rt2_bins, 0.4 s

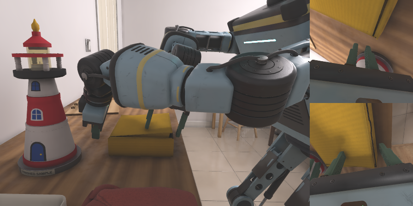R 479 84 65, 26 -3 -97, -96 11 -26, 84. L 668 96 67, 16 -45 -88, 12 89 -43, 18. Base. Camera 562 649 287, -10 -96 -25, -99 10 1

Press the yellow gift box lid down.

0 128 128 120 128 128 128 60 132 168 150 128 128 128 213 128 128 128
